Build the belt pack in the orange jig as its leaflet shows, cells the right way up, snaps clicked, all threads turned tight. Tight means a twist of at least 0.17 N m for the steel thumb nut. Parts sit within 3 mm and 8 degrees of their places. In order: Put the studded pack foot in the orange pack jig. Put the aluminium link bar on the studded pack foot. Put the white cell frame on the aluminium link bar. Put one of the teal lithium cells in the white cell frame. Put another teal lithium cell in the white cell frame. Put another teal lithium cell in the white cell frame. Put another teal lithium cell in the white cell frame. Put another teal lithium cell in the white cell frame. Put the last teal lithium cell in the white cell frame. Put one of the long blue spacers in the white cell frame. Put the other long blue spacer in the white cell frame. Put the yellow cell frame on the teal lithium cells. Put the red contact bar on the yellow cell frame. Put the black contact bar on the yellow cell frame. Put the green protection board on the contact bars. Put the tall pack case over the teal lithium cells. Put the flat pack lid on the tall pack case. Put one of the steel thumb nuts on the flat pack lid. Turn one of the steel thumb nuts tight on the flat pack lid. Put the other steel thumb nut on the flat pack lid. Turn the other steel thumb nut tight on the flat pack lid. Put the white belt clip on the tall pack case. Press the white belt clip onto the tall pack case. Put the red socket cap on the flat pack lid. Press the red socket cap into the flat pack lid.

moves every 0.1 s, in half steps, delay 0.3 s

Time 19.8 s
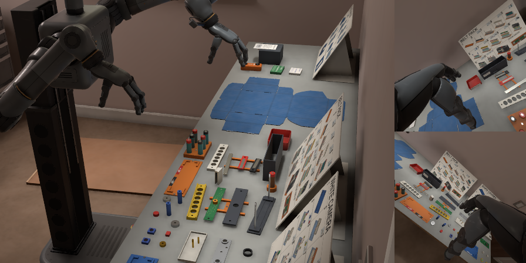C529 R443657574499600500598501480096t517487622i529606624m506607625r482607621e352667587 L521663673500600501402499521096t517513622i529394623m506393625r482393621e477617765

hold
R500504500 L500504500
R500518500e500518500 L500518500e500518500
R500536500e500536500 L500536500e500536500
R500548500e499546502 L500548500e500546500
R500550500e497546503 L500550500e500546500
R500548500e499546502 L500548500e500544500
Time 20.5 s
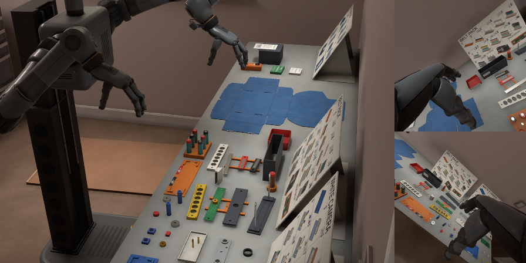C529 R443660574499600500598501480096t517487622i529606624m506607625r482607621e352669588 L521666673500600501402500521096t517513622i529394623m506393625r482393621e477619765

R499544502e500544500 L499544502e500544500
R499538502e501542498 L499538502e500542500
R500528500e505534497 L500528500e498538499
hold
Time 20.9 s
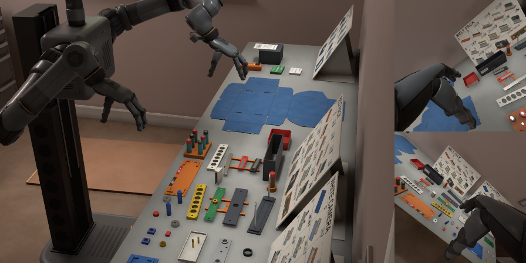C529 R443670574499600500598501479096t517487622i529606623m506607625r482607621e351679588 L521677673500600501402499521096t517513622i529394623m506393625r482393621e477629765

hold
hold
hold
hold
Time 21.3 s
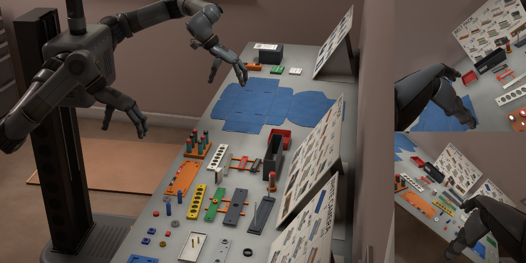C529 R443675574499600500598501480096t517487622i529606623m506607625r482607621e352686587 L521682672499600501402499521096t517513622i529394623m506393625r482393621e477636765

L500502500
Lm500508500r500502501
Lm500530495r502525501
Lm500553475r505554485
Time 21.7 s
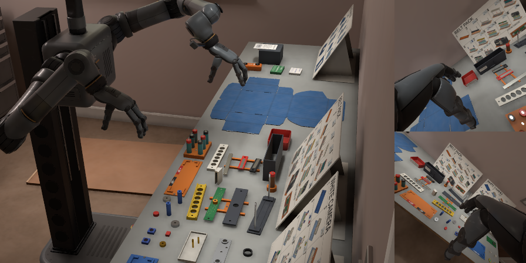C529 R443675574499600500598501480096t517487622i529606623m506607625r482607621e352685587 L521682673500600501402499521096t517513622i529394623m506393625r482393621e477636765

Li500501500m500552455r504559459
Lm500531458r502539447
Lm500510475
hold
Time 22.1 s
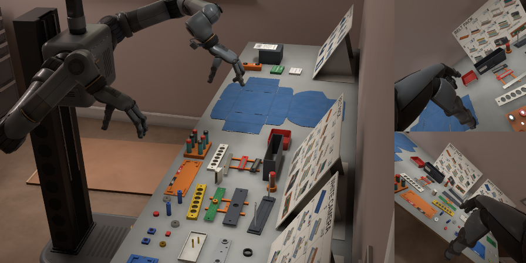C529 R443675574499600500598501480096t517487622i529606624m506607625r482607621e352685587 L521682673500600501402499521081t517513622i529394624m506437610r486435615e477636765

Lm500500497r500500495
Lm500500499 B500500499
B500500494
B500500484
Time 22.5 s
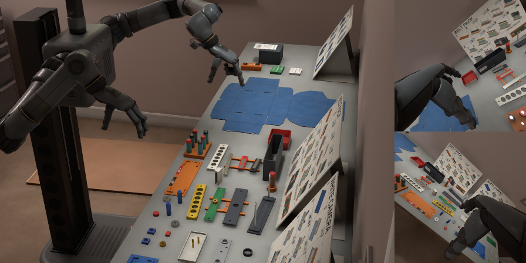C529 R443675574499600500598501480096t517487622i529606623m506607625r482607621e352685587 L521682673500600501402499521071t517513622i529395624m506456576r487460568e477636765

B500500472
L498500496 B500500461
R497500497 B500500452
R496500499 B500500444
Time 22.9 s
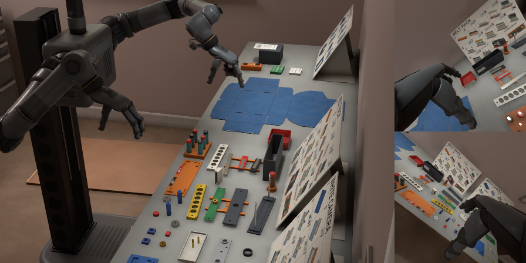C529 R439675573499600500597501477096t517487622i529606623m506607625r482607621e350685588 L520682669499600500403499523071t517513622i529395624m506456575r487460567e477636763

L498498499 B500500437
R497500500 B500500430
B500500425
L498500499 B500500421
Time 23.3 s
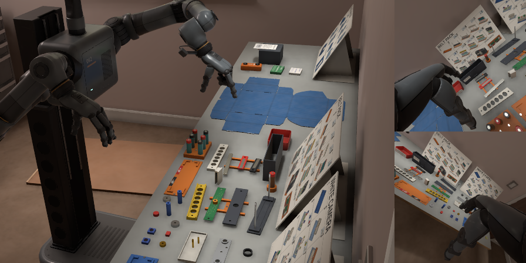C529 R418675564499600500593501463096t517487622i529606623m506607625r482607621e334685592 L513682647500600501407499538071t517513622i529395624m506456575r487460567e484636749

B500500419
B500500418
B500500419
B500500421
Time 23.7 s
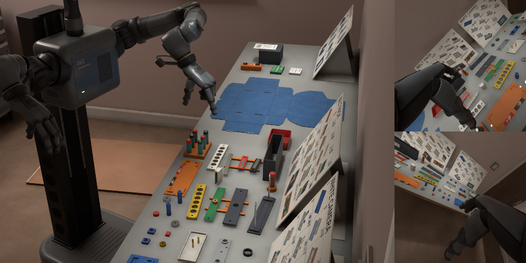C529 R389675559499600500584501446096t517487622i529606623m506607625r482607621e309686604 L498682622500600501416499555071t517513622i529395624m506456575r487460567e490636724

B500500425
B500500430
B500500436
B500500444
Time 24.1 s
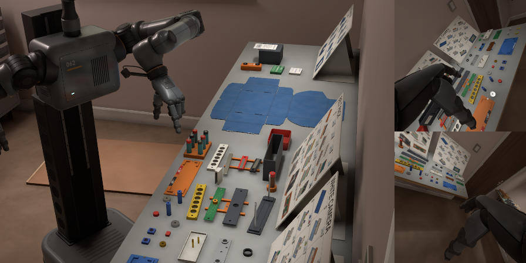C529 R348675560500600501566501425096t517487622i529606623m506607625r482607621e286686622 L470682592500600501434499575071t517513622i529395624m506456575r487460567e490636696

B500500453
R503500500 L503500503 B500500462
B500500472
R503498500 B500500483
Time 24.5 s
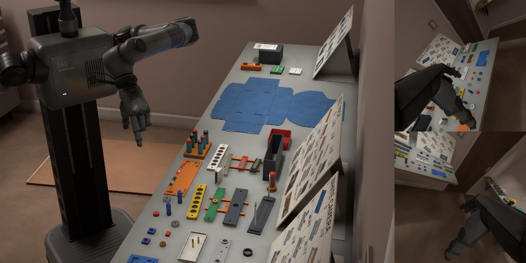C529 R321675567500600501552501414096t517487622i529606623m506607625r482607621e271686641 L447682576500600501449499586071t517513622i529395624m506456575r487460567e485636674

R504498501 L503500503
B505500500
B515500501
B526500500
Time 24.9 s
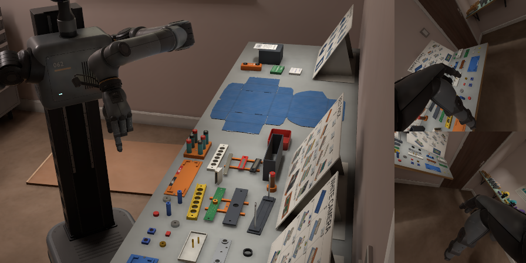C529 R311675571500600501545501411096t517487622i529606623m506607625r482607621e265685650 L437682572500600501455499589071t517513622i529395624m506456575r487460567e482636664

R503504490 B536500500
B546500500
B554500500
B559500500
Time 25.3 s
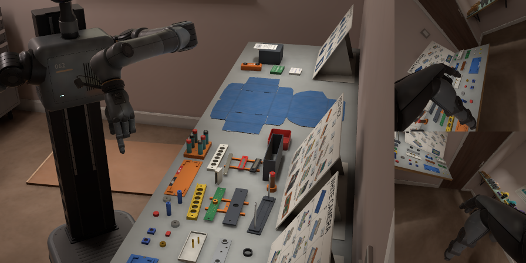C529 R315675566500600500545500411096t517487622i529606623m506607625r482607621e268685645 L441681566500600500455500589071t517513622i529395624m506456575r487460567e484636659

B563500500
B567500500
B569500500
B568500500
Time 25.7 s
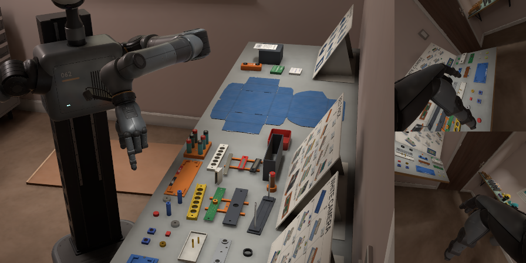C529 R326675544500600500545501411096t517487622i529606623m506607625r482607621e278685626 L451682544500600501455500589071t517513622i529395624m506456575r487460567e494636640

B565500500
B561500500
B555500500
B548500500
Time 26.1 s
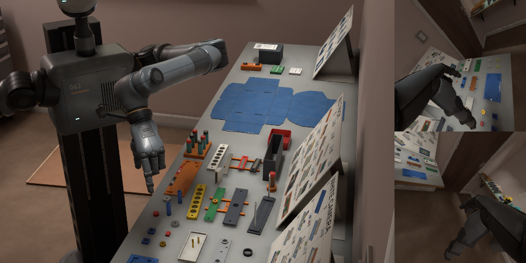C529 R339675517500600501545501411096t517487622i529606623m506607625r482607621e291685600 L465682518500600501455499589071t517513622i529395624m506456575r487460567e507636614

B539500500
B529500500
B519500500
L498496506
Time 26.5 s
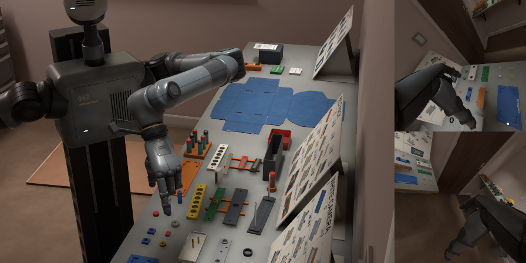C529 R349675497500600501545501411096t517487622i529606623m506607625r482607621e301685578 L475682497500600501455499589071t517513622i529395624m506456575r487460567e518636592

B502500505
B499500514
B500500527
R506500499 L506502499 B500500539
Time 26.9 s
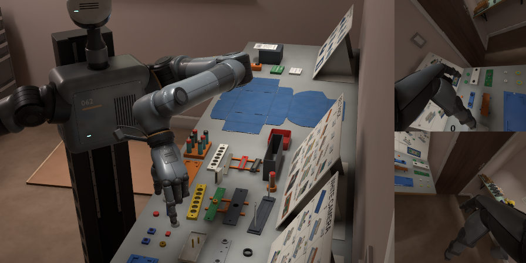C529 R352675491500600501545501411096t517487622i529606623m506607625r482607621e306685570 L478682491500600501455499589071t517513622i529395624m506456575r487460567e522636584

R507500498 B500500549
B500500557
R502498501 L502498504 B500500564
B500500571
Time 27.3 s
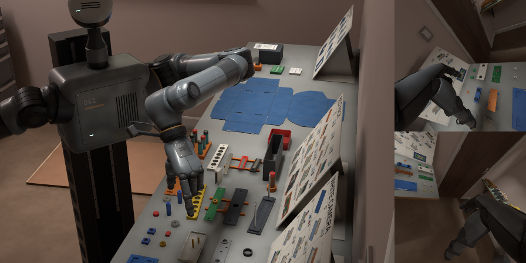C529 R364675486500600501553501415096t517487622i529606623m506607625r482607621e310685563 L489682497500600501448499585071t517513622i529395624m506456575r487460567e525636592

B500500576
B500500579
B500500581
R502498501 B500500581
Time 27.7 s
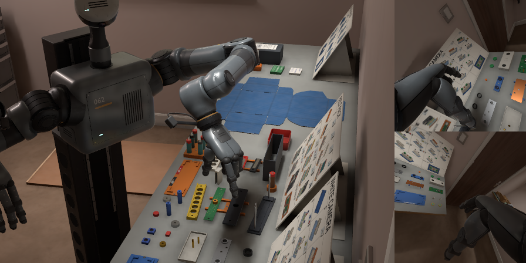C529 R393675479500600501568501427096t517487622i529606623m506607625r482607621e324685545 L514682515500600501432500573071t517513622i529395624m506456575r487460567e530636613

B500500579
B500500575
R499500502 B500500570
B500500564
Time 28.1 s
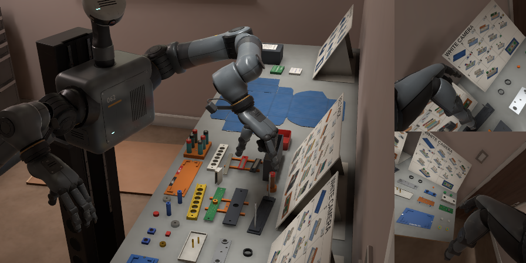C529 R429675478499600500584501445096t517487622i529606623m506607625r482607621e346685526 L538682542500600501417499555071t517513622i529395624m506456575r487460567e531636641

R497500500 B500500555
B500500546
B500500536
R497500497 L497500497 B500500525
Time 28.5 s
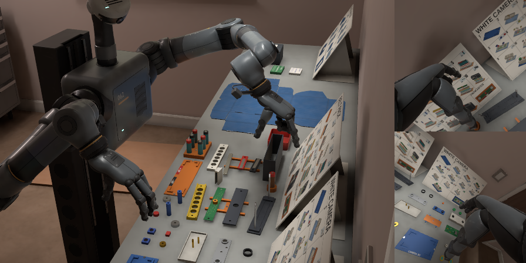C529 R459675485499600500593501463096t517487622i529606623m506607625r482607621e369685514 L553682568500600501407499537071t517513622i529395624m506456575r487460567e526636665

L498500496 B500500513
R496500499 L498498496
hold
R498500499
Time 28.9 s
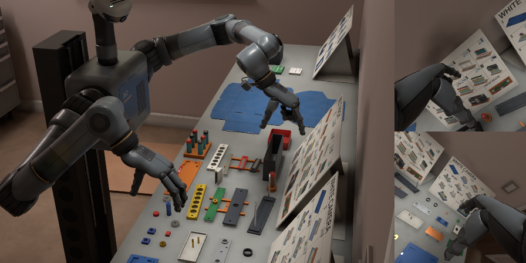C529 R473675490499600500596501472096t517487622i529606623m506607625r482607621e383685509 L558682582499600500404499528071t517513622i529395624m506456575r487460567e521636677

hold
hold
L496516492500500497500t500498501i499506502
L491532482498500493500t500493502i499513502
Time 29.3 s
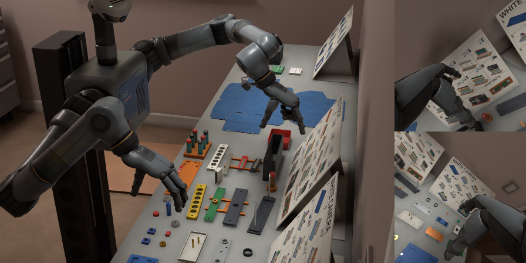C529 R473675489499600500596501473096t517487622i529606623m506607625r482607621e384685509 L558682582500600501404499528071t517513622i529395624m506456575r487460567e520636678

L486544476496500492500t500489502i499516499
L485550475498500490500t500490501i499511497
L483554473498500490500t500489498i499509490
L485552475496500489500t500490493i499511485
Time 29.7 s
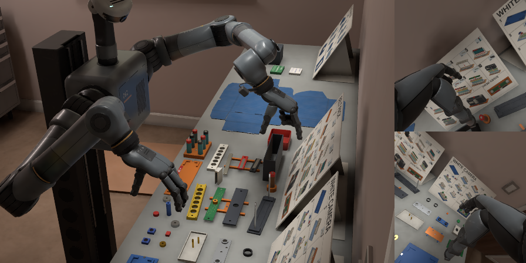C529 R473675490499600500596501473096t517487622i529606623m506607625r482607621e383685509 L557686580503600500404503528062t517509623i528405626m506456575r487460567e521637676

L486552473496500489500t500489488i499511488
L486552473496500489500t500488486i499510494
L484552472498500490500t500489490i499510499
L484552472498500490500t500490495i499506500
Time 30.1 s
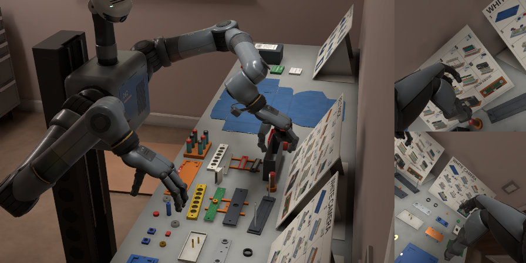C529 R473675490499600500596501473096t517487622i529606623m506607625r482607621e383685509 L554697574510599497405511528039t517494620i527421612m506456575r487460567e522640672

L483552473496500489500t500491498i500505499
L483552473496500489500t500496499
L486552473498500490500
L486550473498500490500t500499500
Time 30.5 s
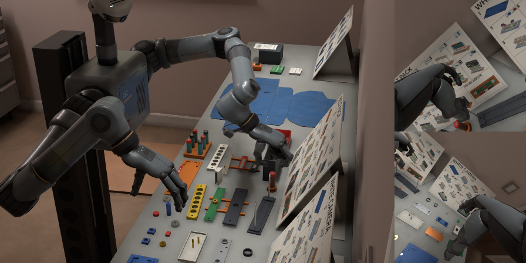C529 R473675490499600500596501473096t517487622i529606623m506607625r482607621e383685509 L551708568518598495406518527020t517480608i526431609m506456575r487460567e522644665

L486552473496500489500t500497500
L485552475496500489500t500499500i500502500
L485552475496500489500t500494498i499507497m500500498r500500498
L486550476498500490500t500499500i500501500m500500499r500500499
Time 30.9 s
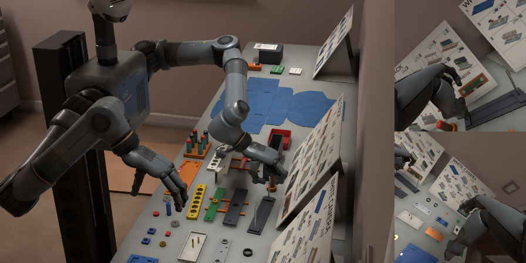C529 R473675490499600500596501473096t517487622i529606623m506607625r482607621e383685509 L548719562525597493407526527015t517477607i526433609m506456575r487460567e521649657

L490546481498500493500i500498501m500500501r500500501
L493540489m500500501r500500501
L497522497
Li500499500
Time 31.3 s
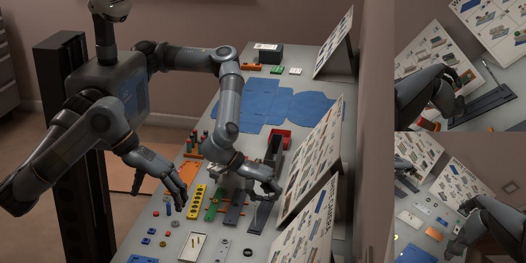C529 R473675490499600500596501473096t517487622i529606623m506607625r482607621e383685509 L545731556532594491409533526010t517473607i525437608m506456574r487460566e519655649

hold
hold
L500500500
hold
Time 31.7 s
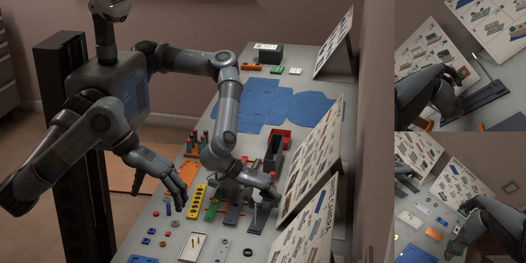C529 R473675490499600500596501473096t517487622i529606623m506607625r482607621e383685509 L545734555533594491410534526013t517474607i526434609m506456575r487460567e518658646

L500500500
hold
L500502500
L500514500
L498524499
L498526499
L500522500
L496516505
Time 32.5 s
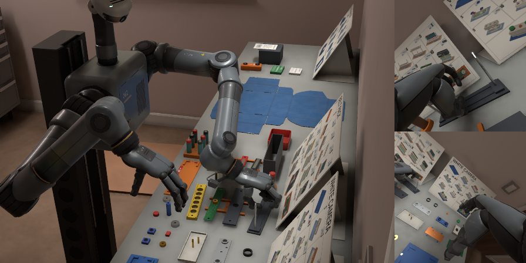C529 R473675490499600500596501473096t517487622i529606623m506607625r482607621e383685509 L545736555533594491410534526013t517474607i526434609m506456575r487460567e518659646

L492514509
L489512514
L486510517501500498500t499505503
L490508515t498506504
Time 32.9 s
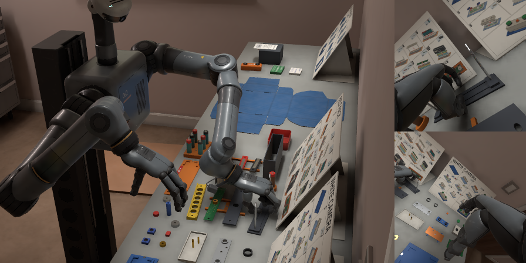C529 R473675490500600500596500473096t517487622i529606623m506607625r482607621e383685509 L544739555533594490410534526010t518472606i526434609m506456575r487460567e518661645

L496506507t498507503
L500508503500500500500t498508503
Lt498507503
L500508503t499507503
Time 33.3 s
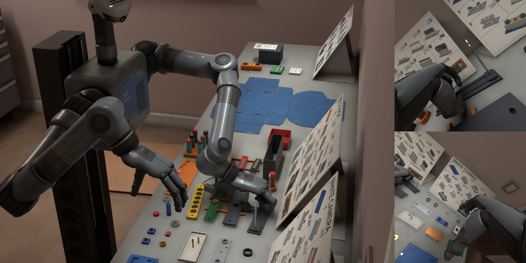C529 R473675490499600500596501473096t517487622i529606623m506607625r482607621e383685509 L542740558533594490410535526009t518470606i526434609m506456575r487460567e518661646

hold
Lt499506503
hold
L500506500
L500490500
L500472500500500500500e505488509
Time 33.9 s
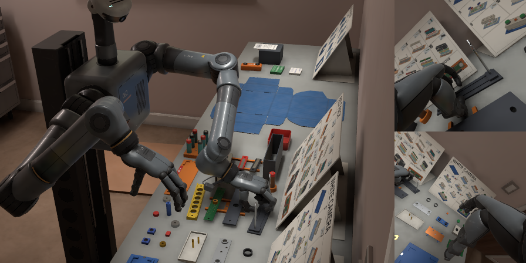C529 R473675490500600500596501473096t517487622i529606623m506607625r482607621e383685509 L542740558533594490410534526013t517474607i526434609m506456575r487460567e518660647

L502462501500500503500t500501500
L501466506501498506500t501497498
L503476513503498513500t501496498
L504484517506496521500
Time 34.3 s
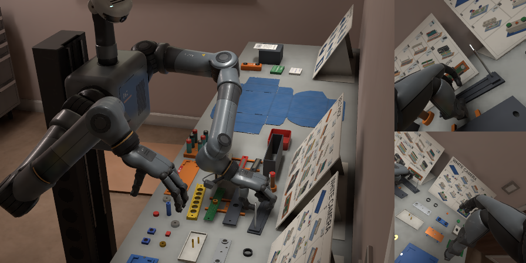C529 R473675489499600500596501473096t517487622i529606623m506607625r482607621e383685509 L542736558532594490410534526017t516479610i526434609m506456575r487460567e519659648

L505484519507494529500t500498499
L505482525509494533500
L504484524507496529500
L503490518505496522500
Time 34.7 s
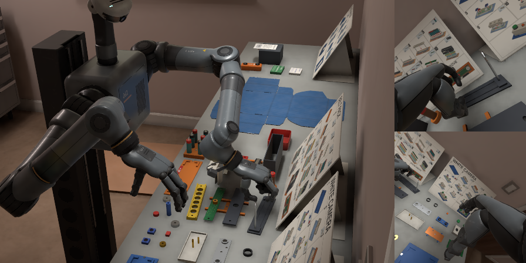C529 R473675490499600500596501473096t517487622i529606623m506607625r482607621e383685509 L542732560524597493407525525014t517475608i526434609m506456575r487460567e520656652

L502504510504498514500
L502516504502498507500
L500514503
hold
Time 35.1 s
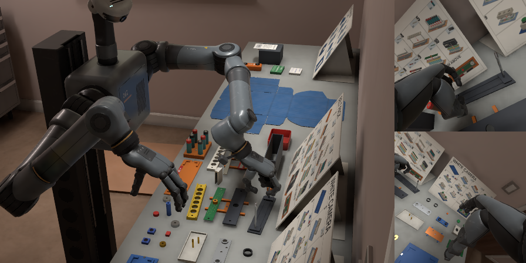C529 R473675490499600500596501473096t517487622i529606623m506607625r482607621e383685509 L542729565503600499402503522013t517474607i526434609m506456575r487460567e522655657

hold
L500500500
hold
hold
hold
